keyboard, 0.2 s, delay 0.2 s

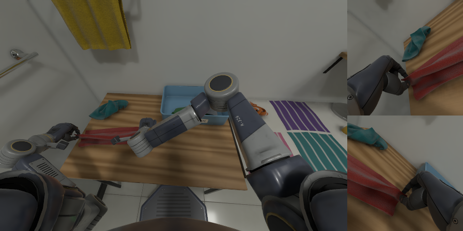R -139 537 313, -4 98 21, -9 -21 97, 0, tips 17 38 123, 16 56 124, 6 45 63, -10 43 56, -22 41 51. L -500 539 288, -5 97 23, 5 23 -97, 0, tips 14 -38 123, 16 -55 124, 6 -45 62, -10 -43 56, -22 -42 51. Base. Head 0 52. Camera 615, 0 79 61, 100 0 0

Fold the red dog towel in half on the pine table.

R> r4 s17 i2 L> d1 r5 s15 i2
